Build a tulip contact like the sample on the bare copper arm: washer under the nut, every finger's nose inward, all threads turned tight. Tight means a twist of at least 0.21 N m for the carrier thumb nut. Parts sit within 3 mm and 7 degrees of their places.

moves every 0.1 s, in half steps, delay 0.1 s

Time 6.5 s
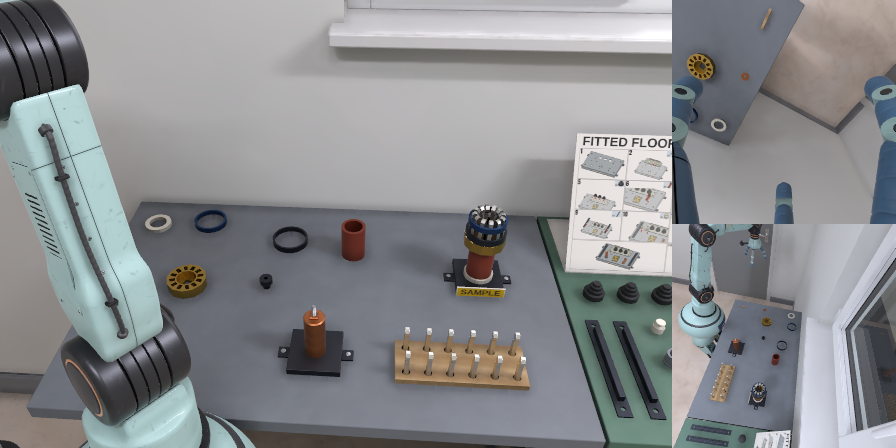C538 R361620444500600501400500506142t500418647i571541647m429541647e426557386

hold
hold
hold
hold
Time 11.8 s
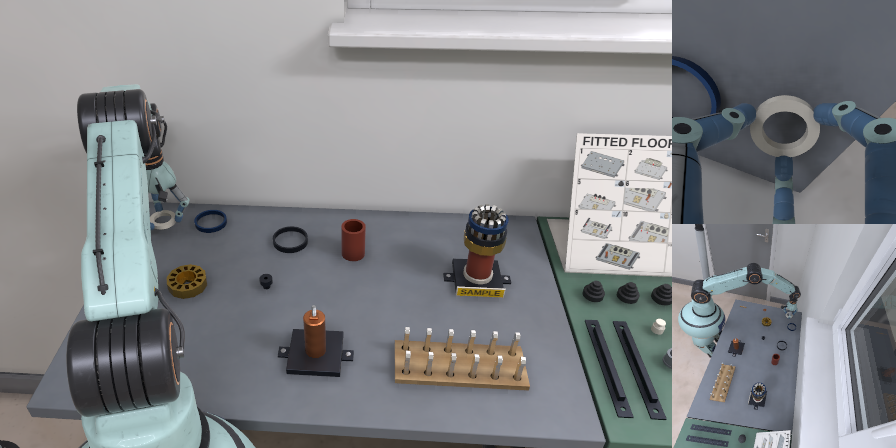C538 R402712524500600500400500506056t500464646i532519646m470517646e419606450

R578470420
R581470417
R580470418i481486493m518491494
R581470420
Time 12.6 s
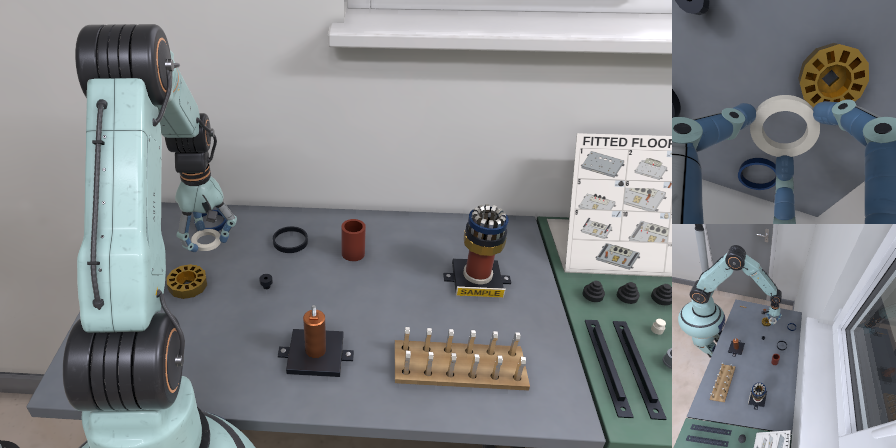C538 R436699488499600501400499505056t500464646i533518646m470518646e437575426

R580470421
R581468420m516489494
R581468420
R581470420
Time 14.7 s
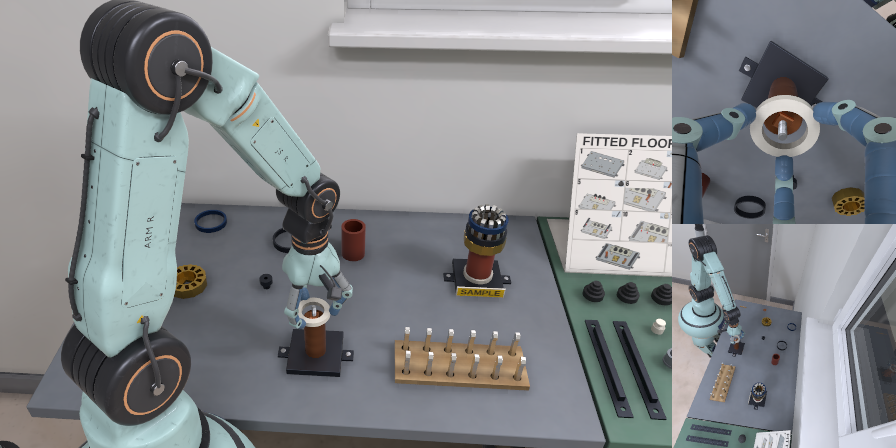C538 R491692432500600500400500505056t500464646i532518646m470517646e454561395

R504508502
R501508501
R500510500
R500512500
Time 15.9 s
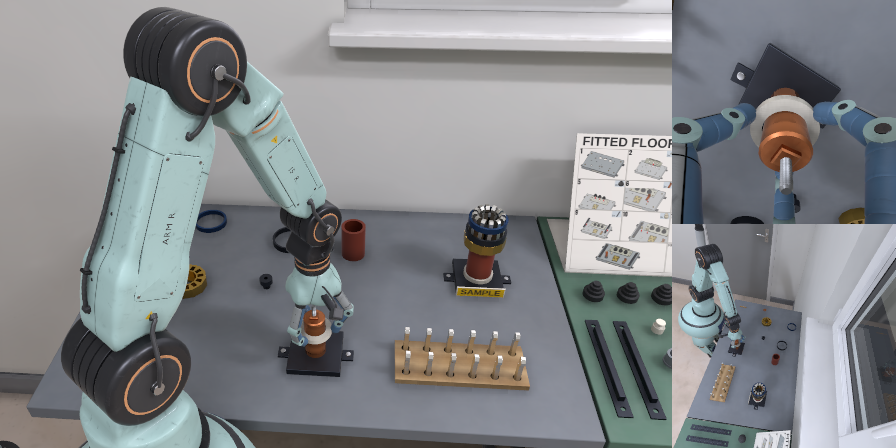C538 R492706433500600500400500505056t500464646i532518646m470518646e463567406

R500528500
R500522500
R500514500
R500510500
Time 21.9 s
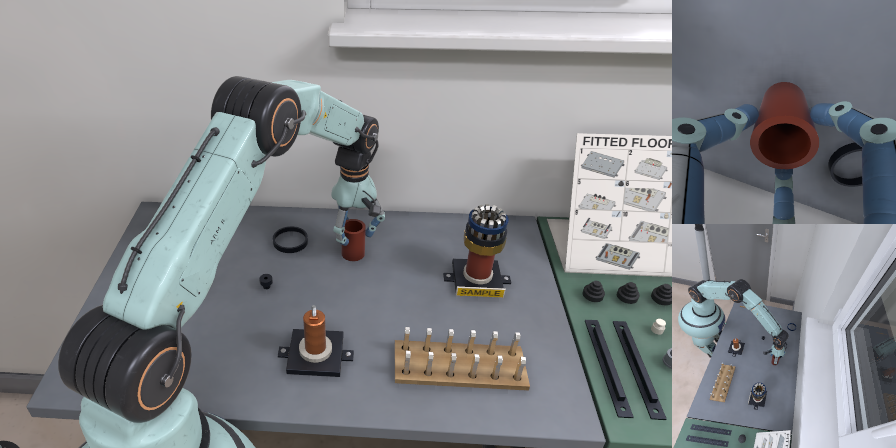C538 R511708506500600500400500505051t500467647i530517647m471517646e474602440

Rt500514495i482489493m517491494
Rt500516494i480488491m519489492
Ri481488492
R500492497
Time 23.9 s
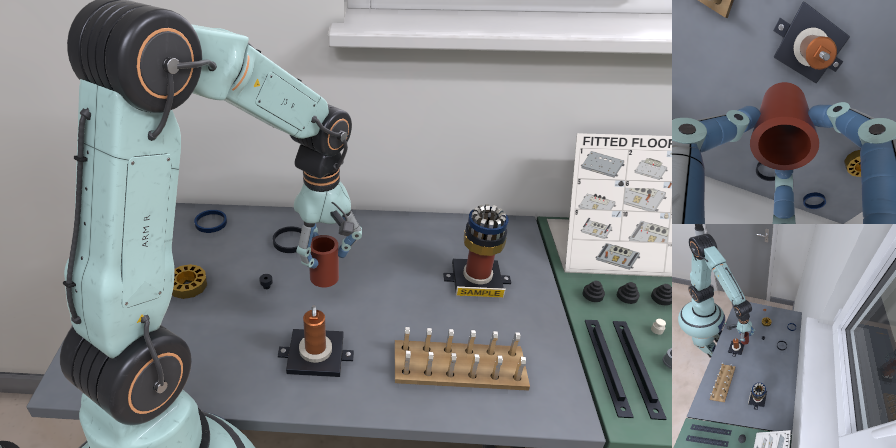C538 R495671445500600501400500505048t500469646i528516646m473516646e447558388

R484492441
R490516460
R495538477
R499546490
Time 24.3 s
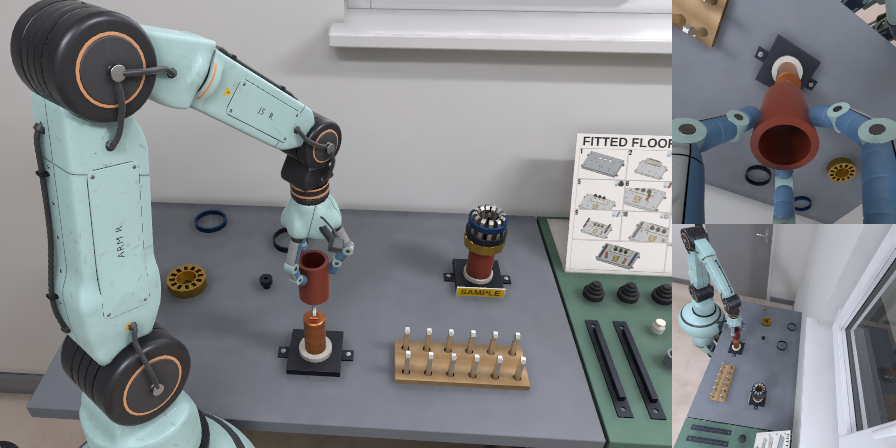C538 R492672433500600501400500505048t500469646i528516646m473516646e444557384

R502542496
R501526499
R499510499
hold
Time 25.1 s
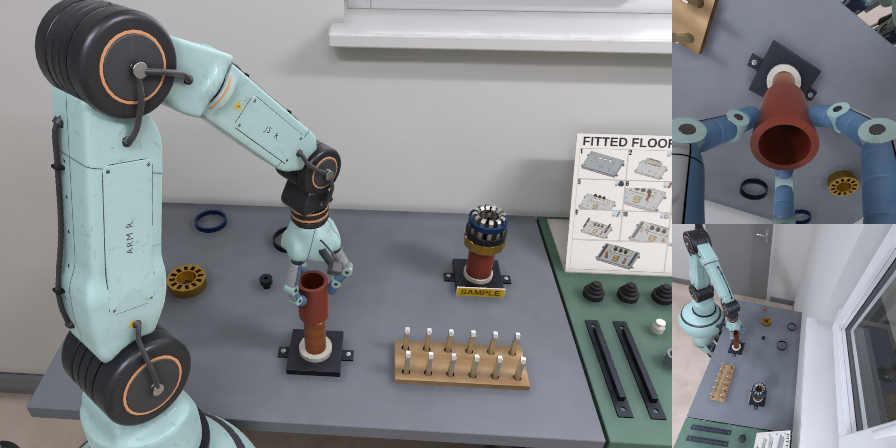C538 R492679432500600500400500505048t500469646i528516646m473516646e447557387

R501508501
R501508501
R500510500m518489492
R500510500
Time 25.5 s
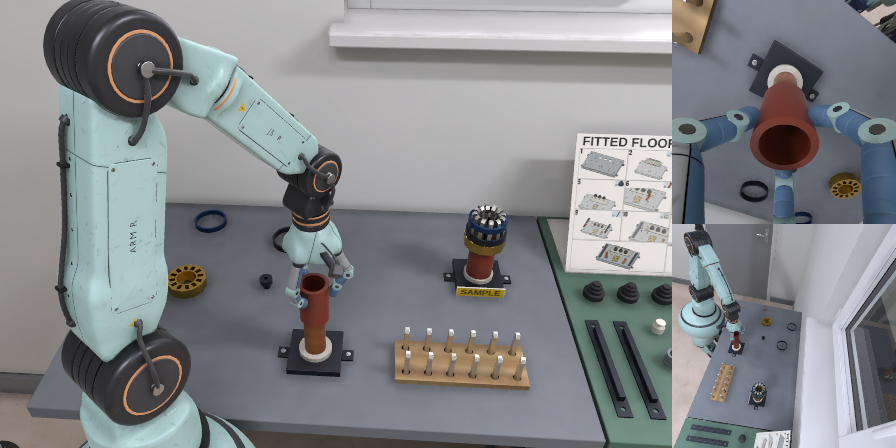C538 R492682433500600500400500505048t500468646i528516646m473516646e449558389

R500514500
R500520500
R500526500
R500532500
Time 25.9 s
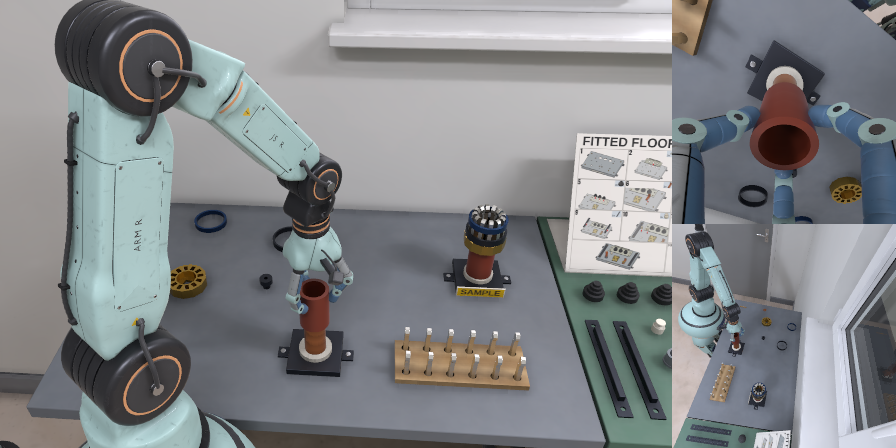C538 R492686433500600500400500505048t500468646i528516646m473515646e451559391

R500538500
R500542500
R500540500
R500536500
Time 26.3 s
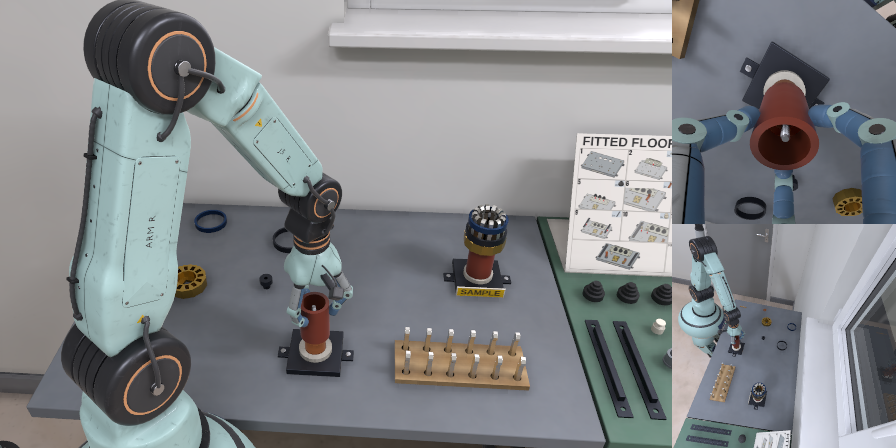C538 R492694433500600500400500505048t500468646i528516646m473515646e455561395

R500530500
R500524500
R500518500
R500512500
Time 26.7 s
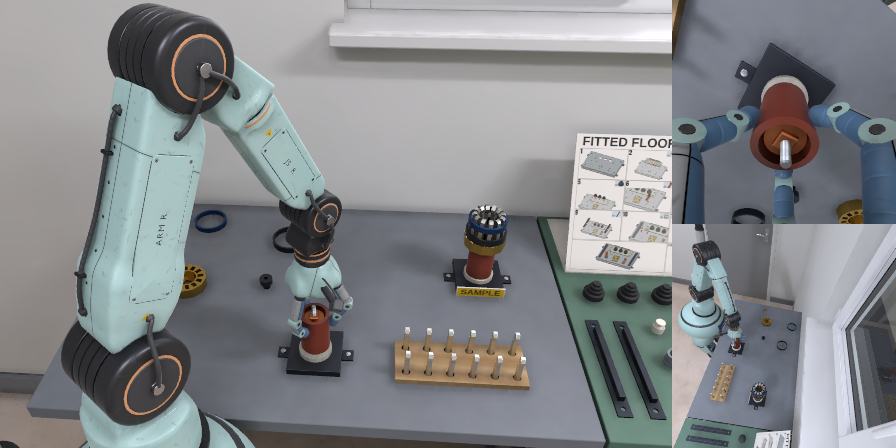C538 R492701433500600500400500505048t500468646i528516646m473515646e459564401

R500506500
R501502501
hold
R500500500
hold
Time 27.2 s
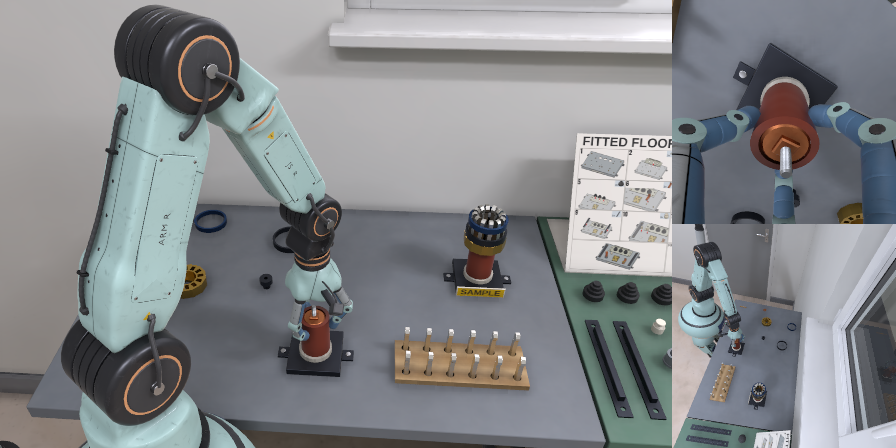C538 R492702433500600500400500505048t500468646i528516646m473515646e460564401

hold
Rt500511497i486490495m514492495
Rt500504499i495496499m505497499
Rt500499500i501500500m499500500
Rt500497500i502502500m497502500
Rt500495500i504502500m496502500
Rt500483500i514509500m485509500
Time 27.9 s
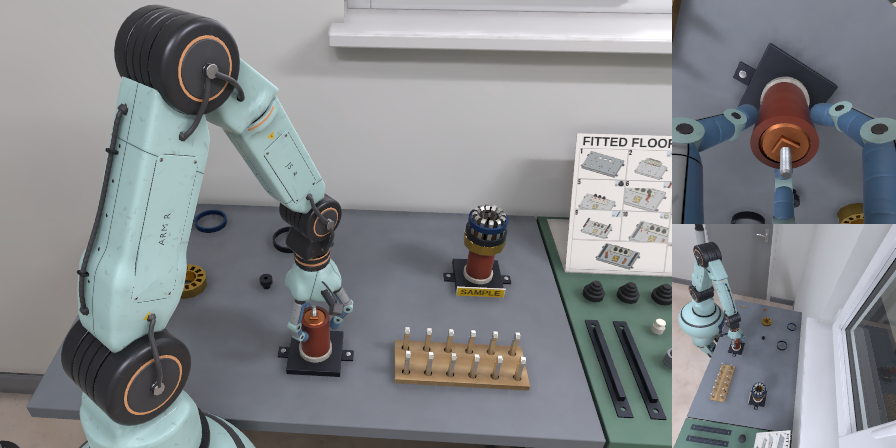C538 R492702433500600500400500505055t500465646i531518647m470517646e460564401

Rt500477500i519511500m480512500
Rt500482500m484510500
hold
hold
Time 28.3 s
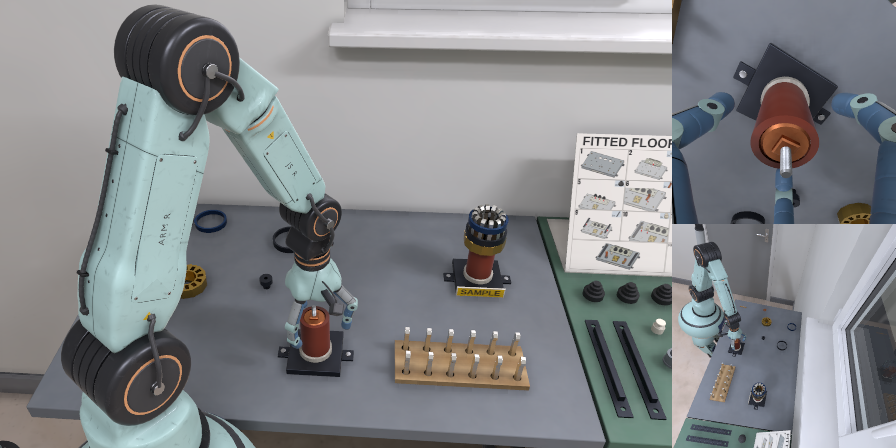C538 R492701433500600500400500505097t500443647i549528647m451528646e460564401

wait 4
R500498500
R500484500
R500466500
R500446500
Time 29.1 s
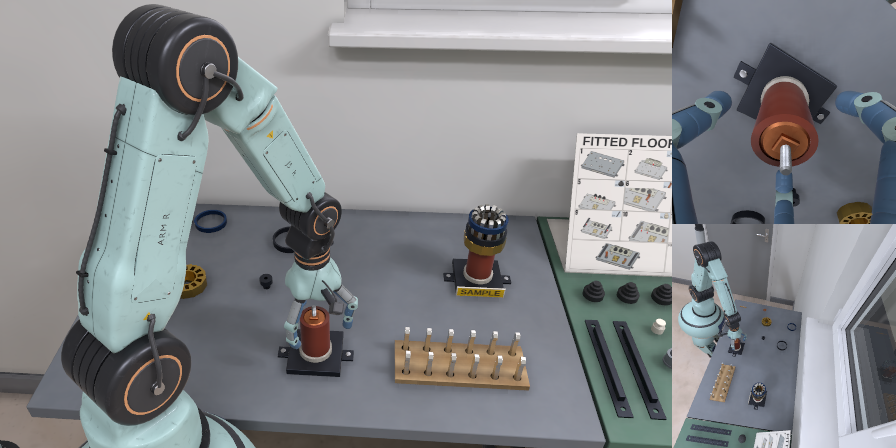C538 R492700433500600500400500505099t500442647i550529647m450529646e459564400

R497436503
R487444509
R474462519
R455484531500498500500
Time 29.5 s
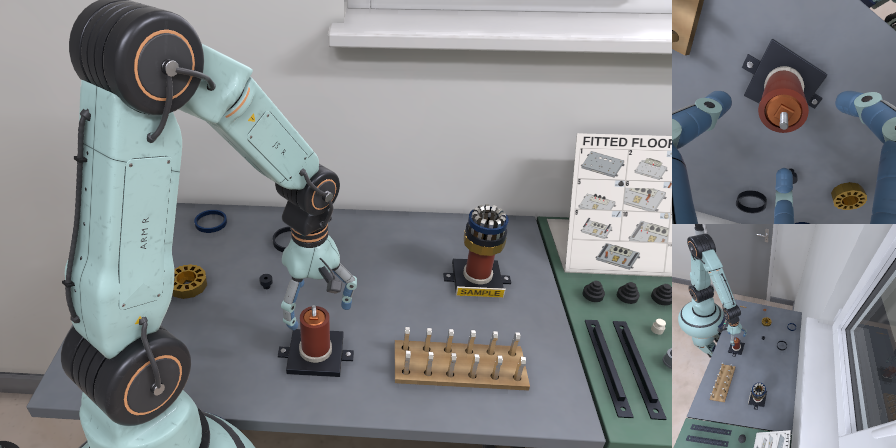C538 R491688433500600500400500505099t500442647i550529647m450529646e451559392

R436502543500496500500
R420516552499494501500
R413520559500494503500
R407520564501494501500
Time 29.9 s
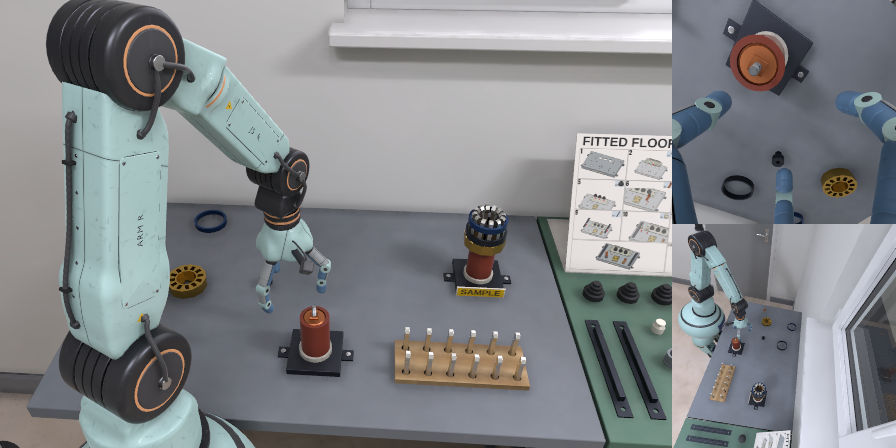C538 R476688444501600499400501502099t500442647i550529647m450529646e447560396

R405522563501492501500
R405522563501492501500
R404522564501492501500
R402522565501492501500
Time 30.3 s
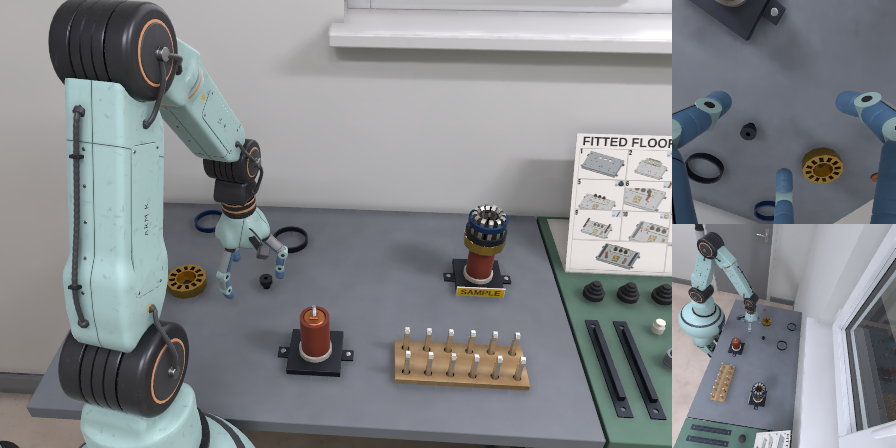C538 R455692457501600500400501497099t500442647i550529647m450529646e442563405

R402522565501494501500
R404522564501494501500
R407522561500494503500
R419524553
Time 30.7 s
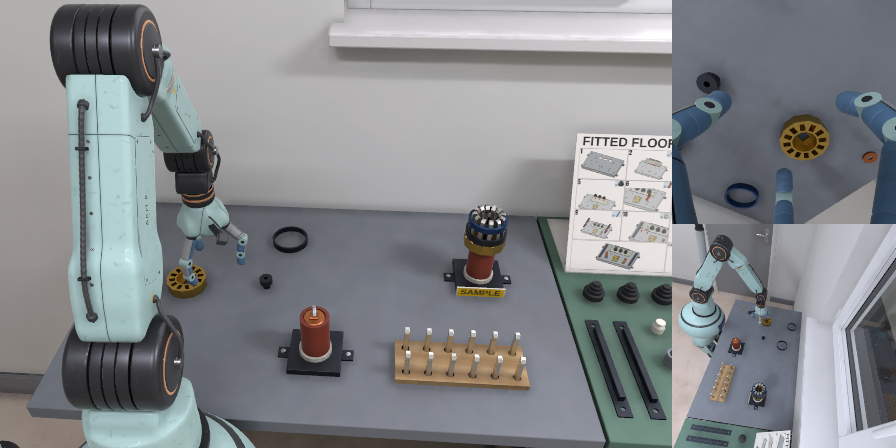C538 R435697471501600499400501491099t500442647i550529647m450529646e435569417

R433526545501498501500
R453534532
R472540520501498501500
R487538509
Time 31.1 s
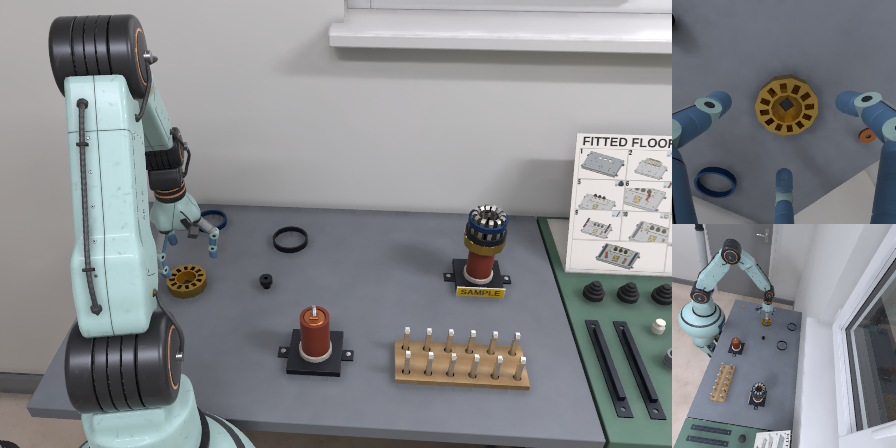C538 R422702479501600499400501490099t500442647i550529647m450529646e430573424

R497530503
R500518500501500501500
hold
hold
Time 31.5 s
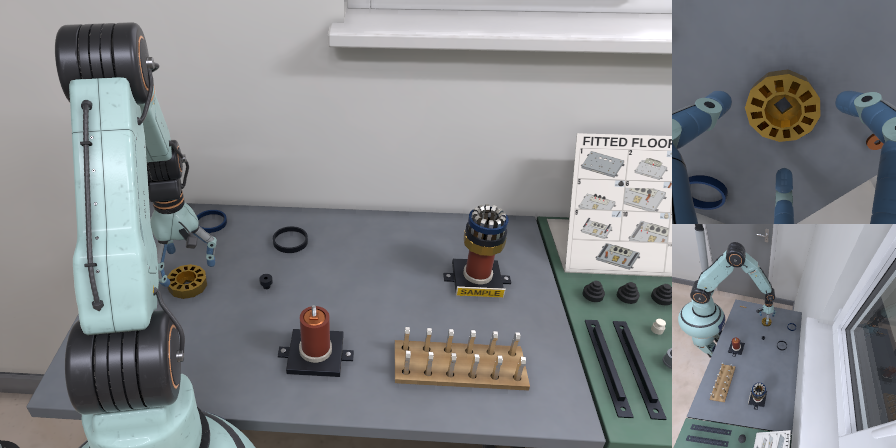C538 R421709481500600500401500489099t500442647i550529647m450529646e429577428

hold
R503526500500486500500
R504550499500472500500
R501552499500478500500
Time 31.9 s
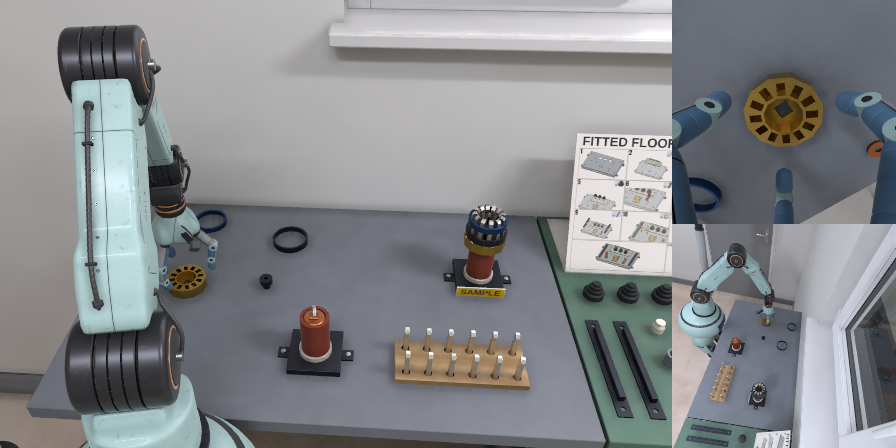C538 R421714480500600500402500479099t500442647i550529647m450529646e429580431

R500542500
R500524500
hold
hold
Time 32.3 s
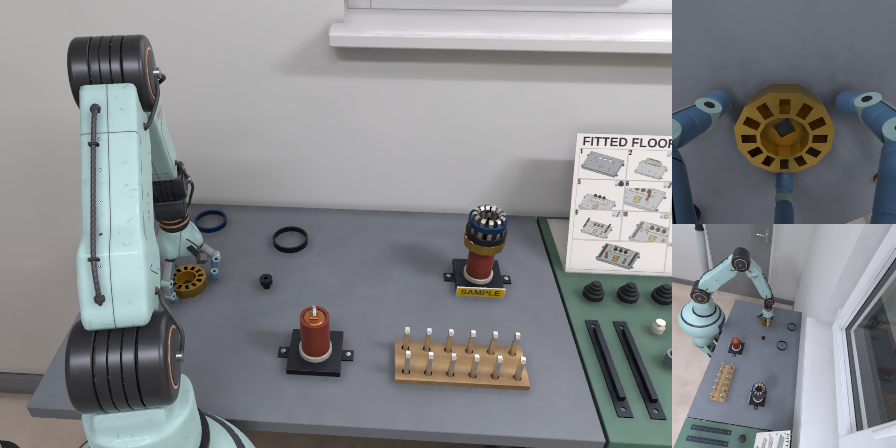C538 R421720480500600500403500476099t500442647i550529647m450529646e428583435

Rt500508500i495497500m506496500
Rt500514500i489494500m511493500
Rm511494500
Rt500504500i496498500m505497500
Rm501499500
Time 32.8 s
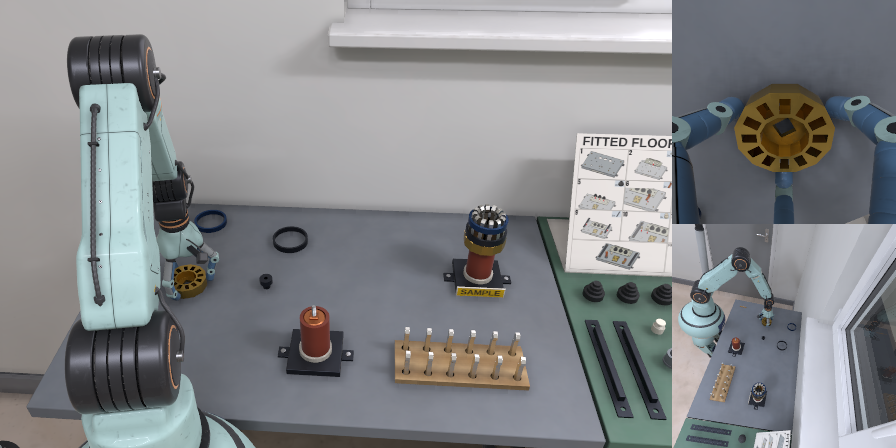C538 R421720480500600500403500476080t500453647i542524647m458524646e428583435

Rt500510498i486492498m514492498
Rt500522495i473484492m527484492
Rt500529492i464479486m536479486
R500498500t500527493i467481488m534480488
R503488497t500524494i469482490m531482490
R510474493t500522495i471484491m529483491
R523458484500506500500t500521495i473485492m527484492
R539444472500512500500t500520495i474485492m526485492
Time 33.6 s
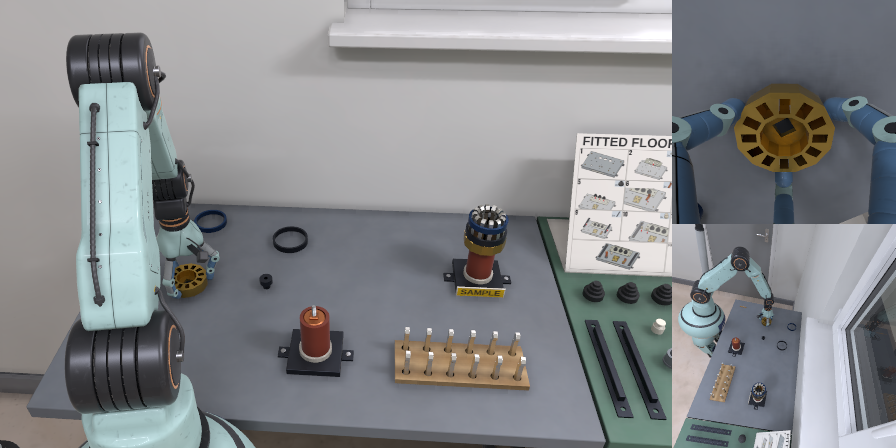C538 R422718480500600500403500476076t500455646i540523646m460523646e429582433

R561444457500522500500t500520496i475485493m526485493
R577448448500532500500i475486493
R586450443500542500500t500519496m525485493
R587448441500550500500i476486493
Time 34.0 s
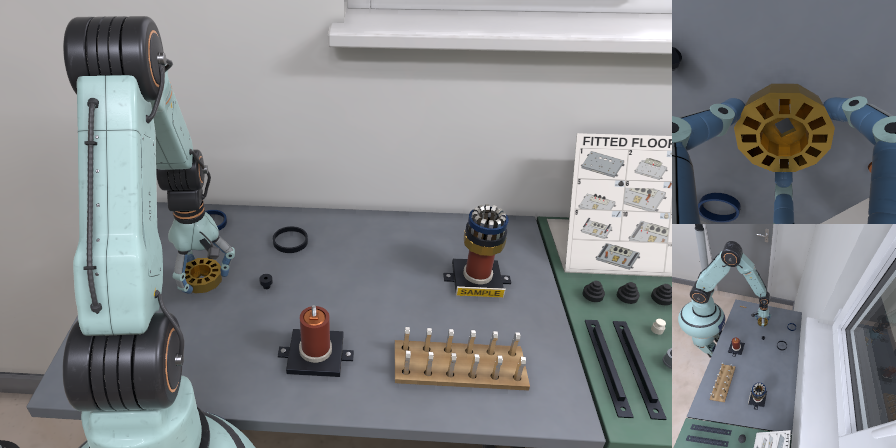C538 R437706470500600500400500496076t500455646i540523646m460523646e438570419

R587450441499556499500m525486493
R589450440499560499500
R589448440499562499500
R590448442499564499500
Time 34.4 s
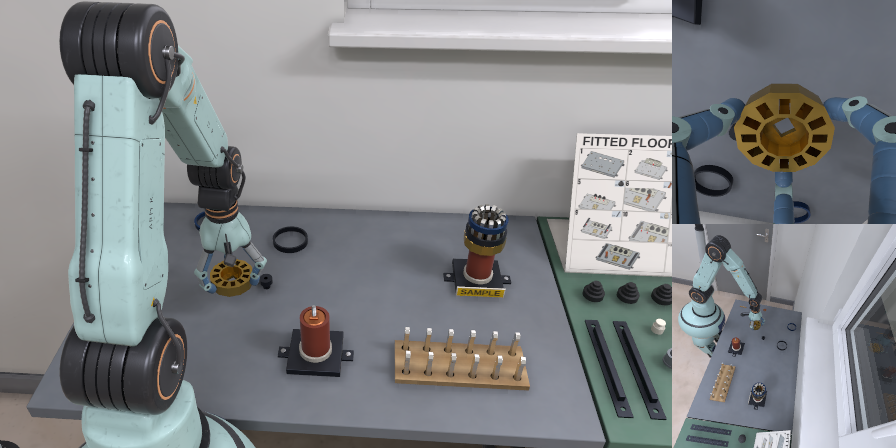C538 R453697459500600501405499532076t500454646i540523646m460523646e443564408

R589450440497562500500
R590448442497560500500
R586452443499554499500
R583458445499546499500
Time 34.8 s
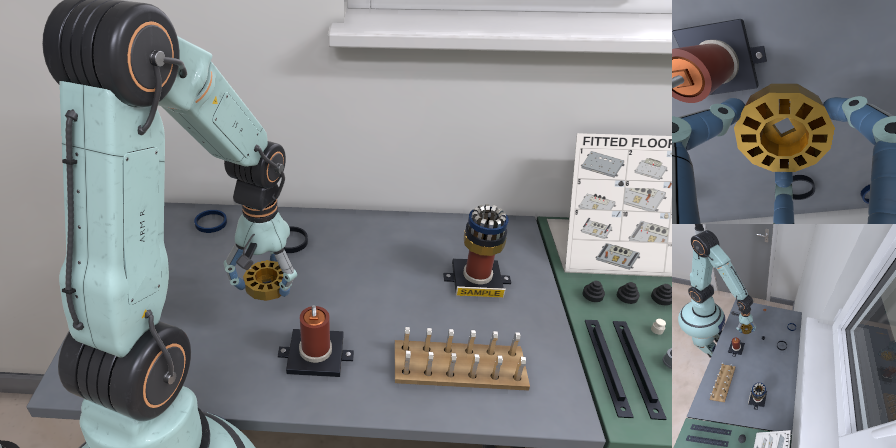C538 R475685444499600500433499574076t500454646i540523646m460523646e446558391

R573474452499536499500
R560494461499528499500
R544518474499518499500
R530536483499510499500
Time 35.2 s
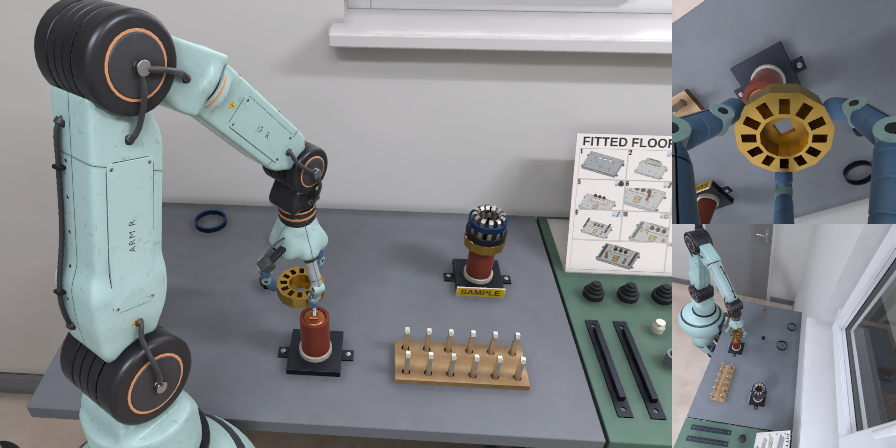C538 R489682434499600501454499589076t500454646i540523646m460523646e448558389

R516540491
R506532497
R501516499
hold
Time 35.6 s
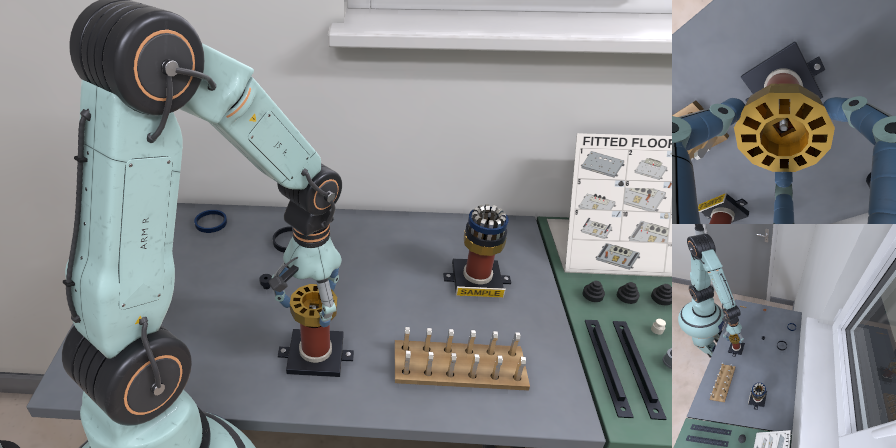C538 R492690432500600500456500590076t500454646i540523646m460523646e453560393

hold
hold
hold
R500500500500498500500
R499504499
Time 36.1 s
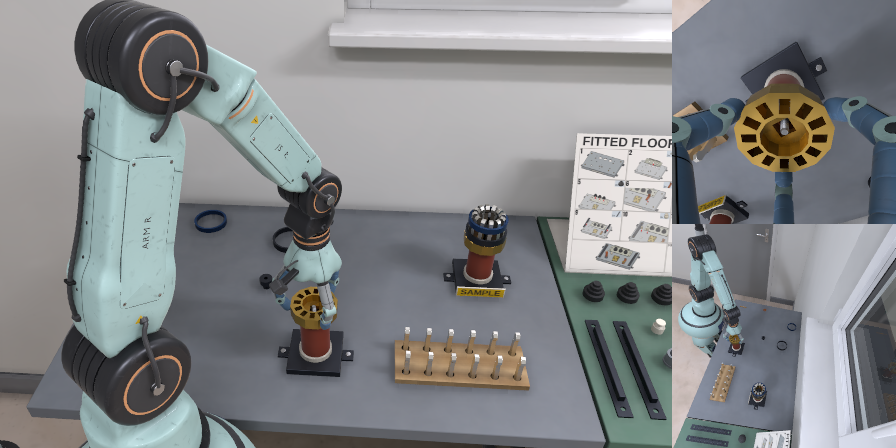C538 R492691432500600500456500590076t500454646i540523646m460523646e453560394

R499504499
R500504500
R500506500
R500506500
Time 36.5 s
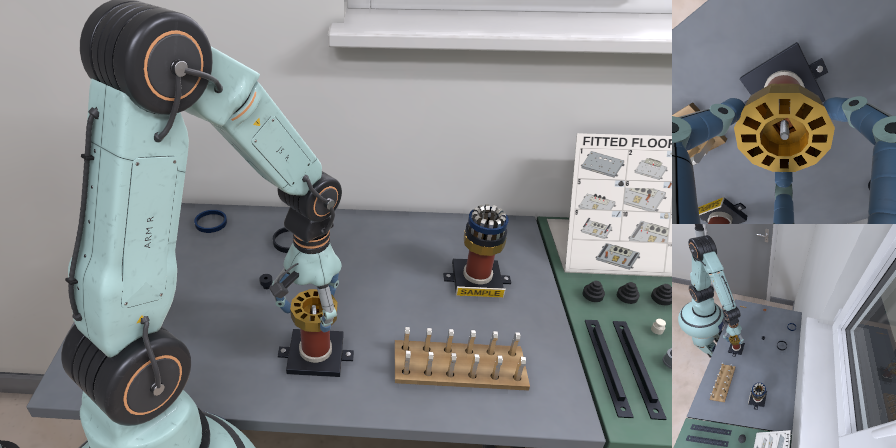C538 R492692432500600500456500590076t500454646i540523646m460523646e454561395

R500506500
R500504500m525485493
hold
R500496500
hold
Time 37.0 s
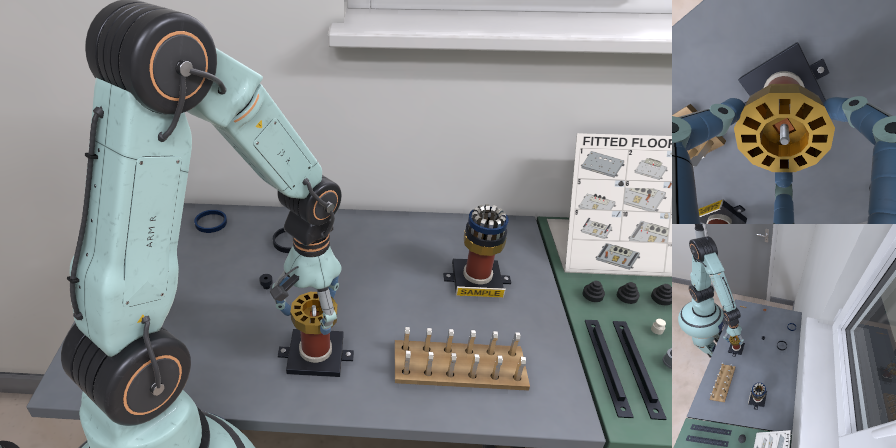C538 R492693432500600500456500590076t500454646i540523646m460523646e455561396

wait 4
R500500500t500516497i477487494m522486494
Rt500505502i487493500m513491500
R500500500t500488504i505503504m495502504
Rt500474502i522513502m478513502
Rt500469499i528517499m472517499
